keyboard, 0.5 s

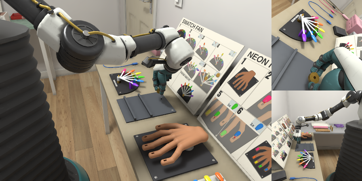R 95 451 719, 0 100 0, -27 0 96, 18, tips 15 29 125, 24 62 126, 6 62 125, -10 41 57, -22 42 52. Base. Camera 1299, 0 54 84, 100 0 0

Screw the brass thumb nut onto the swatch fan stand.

> a87 r9 w79 q17 x15 ring 0 1 -1
